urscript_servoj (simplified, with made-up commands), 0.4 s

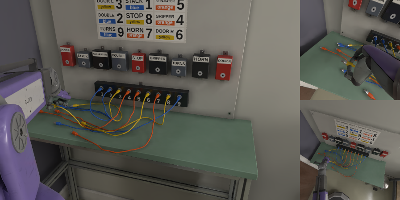R joints -43 79 100 -3 -39 41, 544 500 890, -13 36 -92, 98 21 -6, 0, tips 18 36 104, 19 60 104, 7 33 70, -8 29 64, -17 31 56. Torso joints 692. Base. Camera -27 -363 1367, 76 49 -42, 54 -84 -1
servoj([-0.7562, 1.3713, 0.100, -0.0523, -0.6833, 0.7175])
rq_move(255)
set_thumb([0.018, 0.036, 0.104])
set_index([0.019, 0.060, 0.104])
set_middle([0.007, 0.033, 0.070])
set_ring([-0.008, 0.029, 0.064])
set_little([-0.017, 0.031, 0.056])
set_torso([0.692])
set_base([0.000, 0.000, 0.0000])

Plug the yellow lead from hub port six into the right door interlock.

servoj([-0.6593, 1.4407, 0.042, -0.1492, -0.7811, 0.8839])
rq_move(254)
set_thumb([0.019, 0.045, 0.099])
set_index([0.021, 0.050, 0.098])
set_little([-0.017, 0.031, 0.057])
set_base([0.000, 0.000, 0.0001])
